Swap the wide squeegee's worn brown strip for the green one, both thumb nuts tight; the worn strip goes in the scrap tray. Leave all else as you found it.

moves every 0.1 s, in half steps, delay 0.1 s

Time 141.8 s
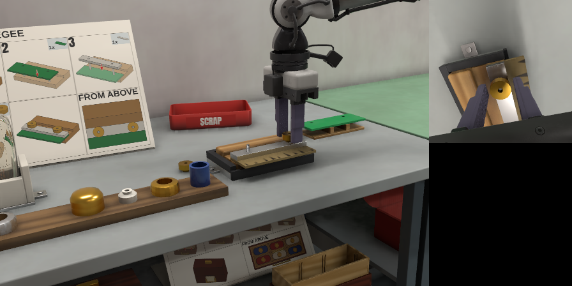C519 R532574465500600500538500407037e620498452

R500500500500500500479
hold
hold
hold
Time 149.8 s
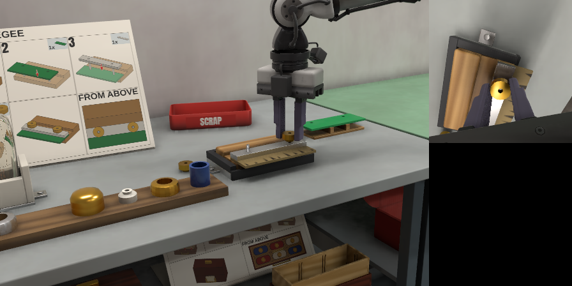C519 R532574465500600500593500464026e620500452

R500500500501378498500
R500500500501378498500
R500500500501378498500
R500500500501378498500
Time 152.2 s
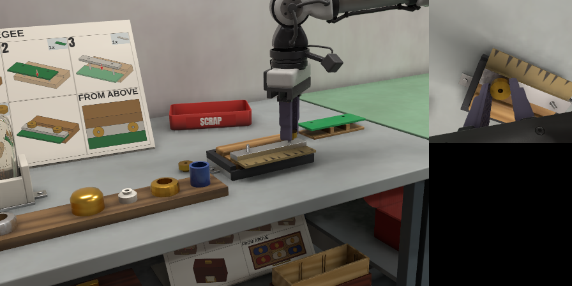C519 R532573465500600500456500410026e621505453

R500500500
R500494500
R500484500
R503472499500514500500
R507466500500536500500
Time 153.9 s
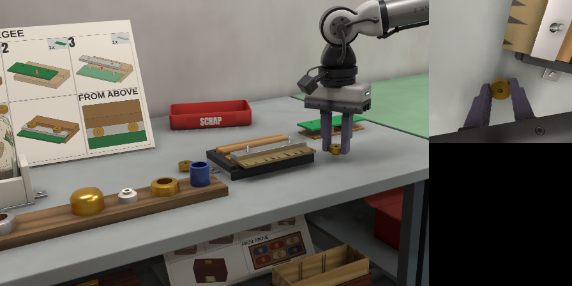C519 R554583467501600500423501564026e640506446

R500510500502506501516
hold
hold
hold
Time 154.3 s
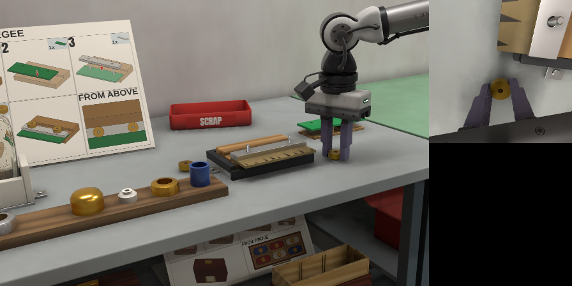C519 R554585467500600500427500569026e640508446

hold
hold
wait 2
R500488500
R500474500
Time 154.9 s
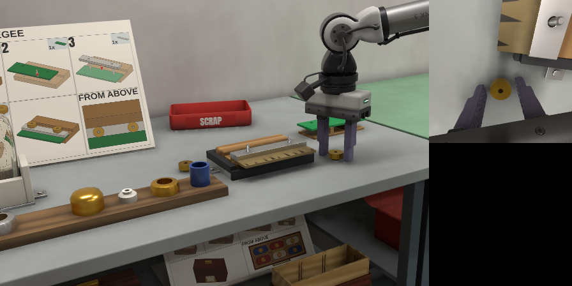C519 R554585467500600500427500568042e640508446

R500448500499500502500
R494428499495502504500
R466420491486510520500
R434430482473518537500
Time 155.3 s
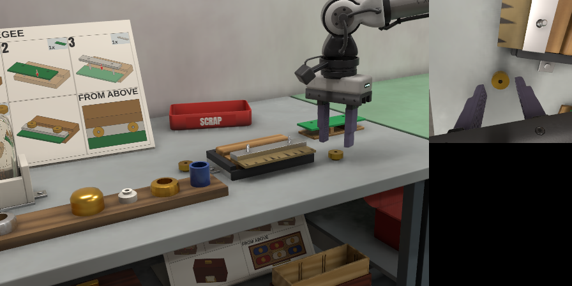C519 R554576467499600499427500569042e641503445

R405454476461526554500
R390478474453532563500
R384494473448534567500
R392500475452532565500
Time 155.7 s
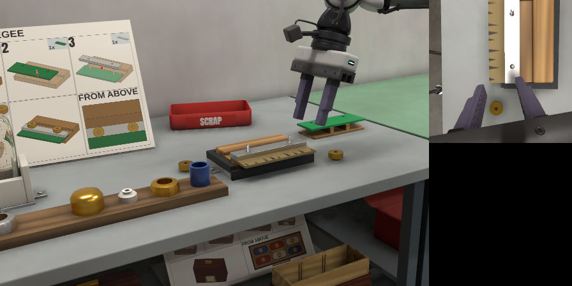C519 R537566463466592479440496580042e642514445

R421514483467524548500
R454528491481514528500
R481528496
R494518499
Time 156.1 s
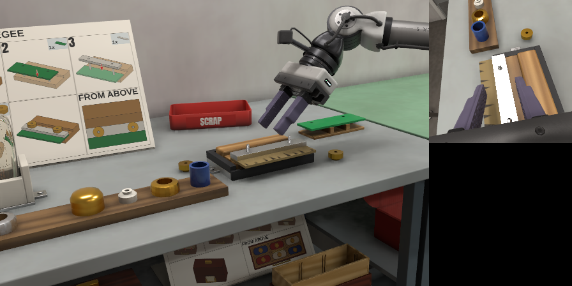C519 R521568459435569468456500590042e641535441

hold
hold
hold
R498508499
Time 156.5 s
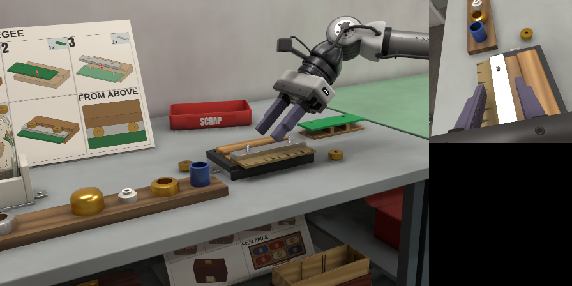C519 R520570459434567467456500590042e641537440

R498514499
R498522499
R498526499500498500500
R499522497
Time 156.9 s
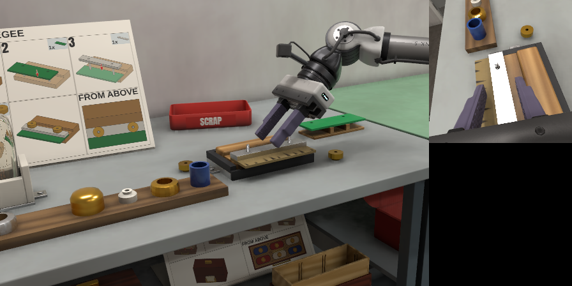C519 R520573459434567467456500590042e641538440

R501514498
hold
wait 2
R498500499500500500472
hold
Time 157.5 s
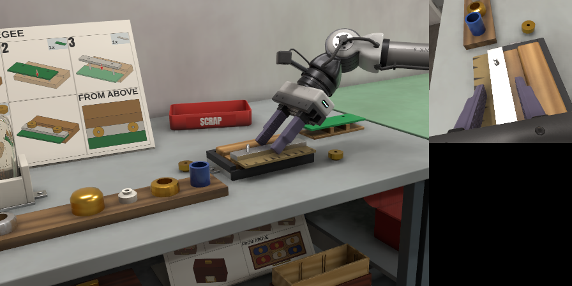C519 R520576459434567467455500589042e641539440

R500500500
hold
hold
hold
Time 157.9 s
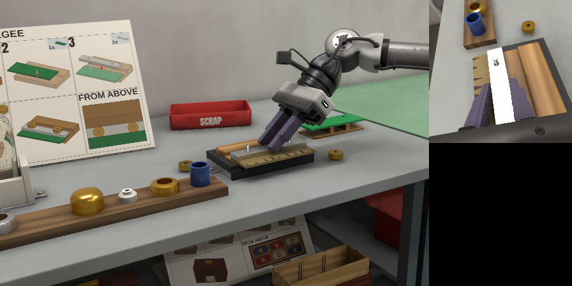C519 R520575459434567467455500589025e641539440

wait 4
R500490500
R500480500
R500470500
R498466499
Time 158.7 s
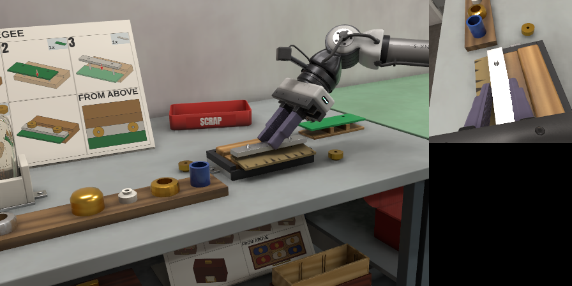C519 R520573459434567467455500589025e641539440

R499458497
R504454489
R522466459
R540484426
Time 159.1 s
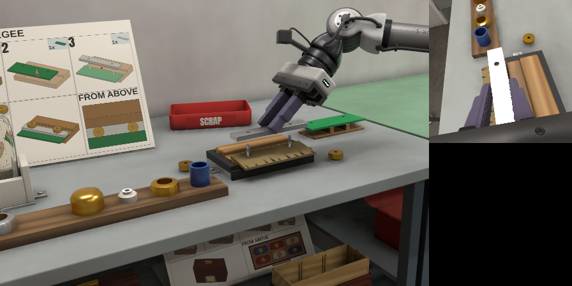C519 R521565457434567467455500589025e641535441

R550504404
R549520401
R538552425
R523580453
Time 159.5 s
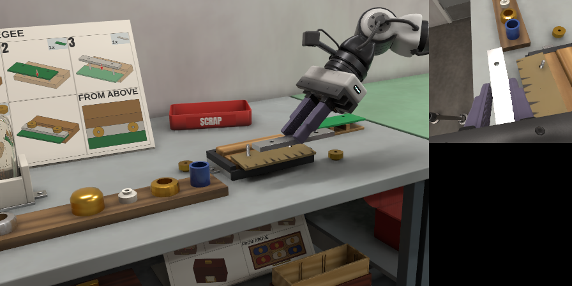C519 R530567439434567467456499590025e653536433

R510586480e508546470
R504572493e501538479
R502544501
R500522500501500498521
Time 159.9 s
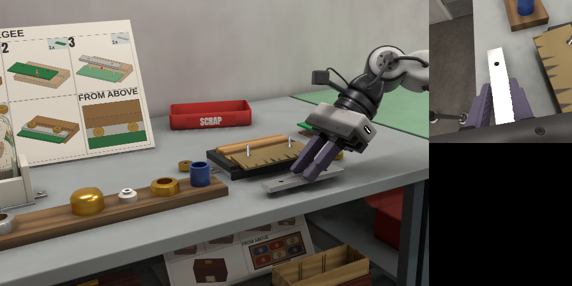C519 R532582435434567467455500589025e657544426

R500506500
hold
hold
hold
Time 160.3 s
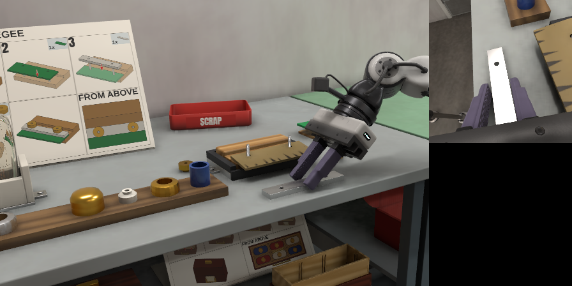C519 R532584435434567467455500589043e656545426

hold
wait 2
R500486500
R500470500
R499442502
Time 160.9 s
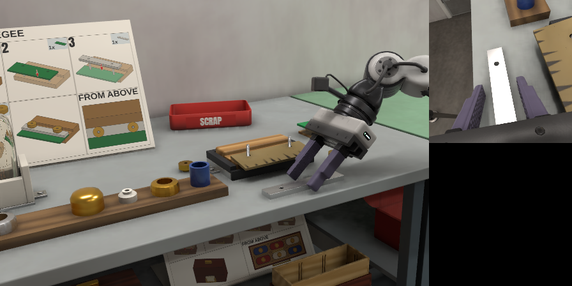C519 R532583435434568467455500589046e656544426

R496422507502500501522
R483418532508500498500
R467432559516502493500
R454464585521502489500
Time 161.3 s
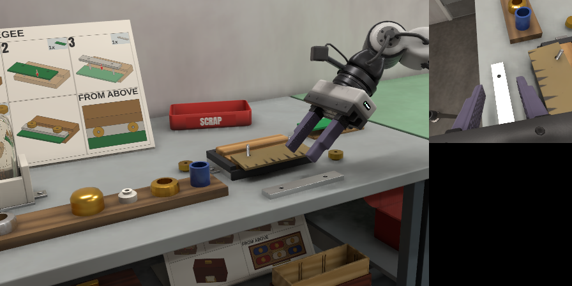C519 R530568439435569470455497589046e653534434

R452498592522502490500
R463528569517500494500
R479542539509500496500
R494536515
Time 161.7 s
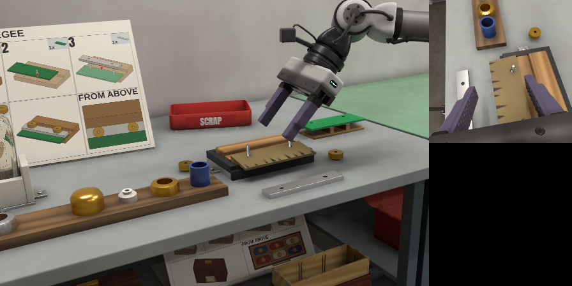C519 R522567454439576479455489589068e645529441

R499520506
R502506501
hold
hold
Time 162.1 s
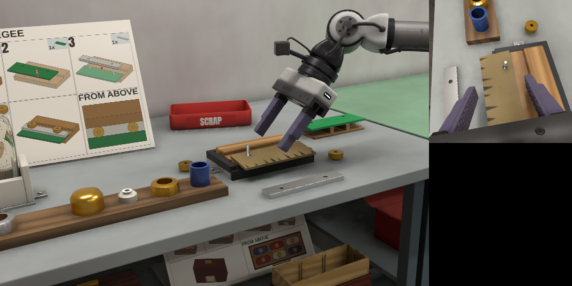C519 R521572455440577480455488589068e643530441

hold
R500506500502500501500
R500514500
R501524498
R501528498
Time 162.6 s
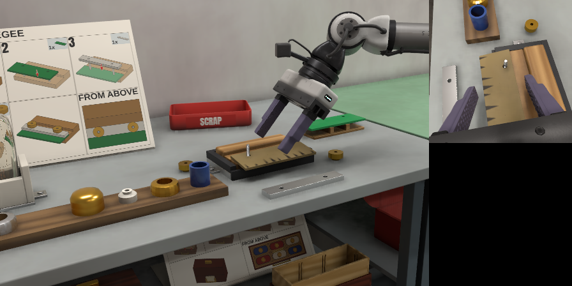C519 R521573455439577480455487589068e644532441

R500522500
R502514501
hold
R500502500
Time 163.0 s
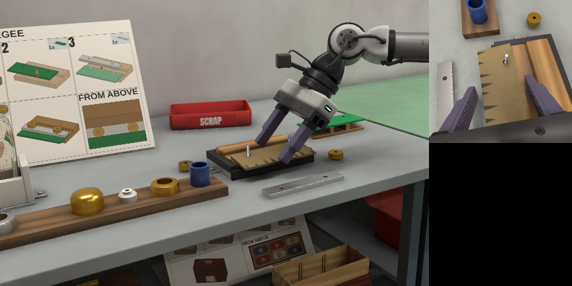C519 R522577455439577480455487589068e644533440

hold
R500500500500500500474
hold
R500500500
